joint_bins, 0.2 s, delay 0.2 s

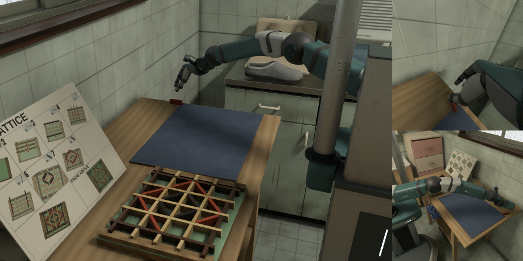R joints -65 67 45 17 44, 390 776 83, -23 49 -84, 86 51 7, 15, tips 15 26 124, 15 67 126, 6 43 74. Torso joints 545. Base. Camera -1014 160 662, 83 32 -45, 36 -93 1

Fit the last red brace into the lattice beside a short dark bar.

128 132 127 125 128 40 128 128 128 128 128 128 128 128 128 128 128 128 128
